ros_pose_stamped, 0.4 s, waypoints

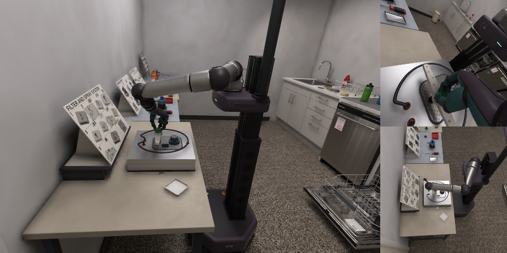R 469 154 154, 5 2 -100, -81 -58 -5, 8, tips 27 38 122, 23 58 124, 6 64 125, -10 42 56, -22 42 51. Base. Camera 414 1125 589, -11 -91 -40, -99 9 6
pose: {position: {x: 0.4695, y: 0.1544, z: 0.1544}, orientation: {x: -0.890, y: 0.456, z: -0.016, w: 0.021}}
gripper: {position: 0.0085}
thumb: {thumb_x: 0.0268, thumb_y: 0.0377, thumb_z: 0.1217}
index: {index_x: 0.0234, index_y: 0.0580, index_z: 0.1241}
middle: {middle_x: 0.0060, middle_y: 0.0643, middle_z: 0.1253}
ring: {ring_x: -0.0099, ring_y: 0.0425, ring_z: 0.0562}
little: {little_x: -0.0217, little_y: 0.0416, little_z: 0.0511}
base: {forward: 0.0000, left: 0.0000, turn_left: 0.000}

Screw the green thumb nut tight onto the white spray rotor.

pose: {position: {x: 0.4670, y: 0.1605, z: 0.1556}, orientation: {x: -0.889, y: 0.457, z: -0.013, w: 0.023}}
gripper: {position: 0.0353}
thumb: {thumb_x: 0.0166, thumb_y: 0.0200, thumb_z: 0.1249}
index: {index_x: 0.0241, index_y: 0.0736, index_z: 0.1252}
middle: {middle_x: 0.0064, middle_y: 0.0732, middle_z: 0.1254}
ring: {ring_x: -0.0099, ring_y: 0.0412, ring_z: 0.0624}
little: {little_x: -0.0209, little_y: 0.0385, little_z: 0.0583}
base: {forward: 0.0000, left: 0.0003, turn_left: 0.002}
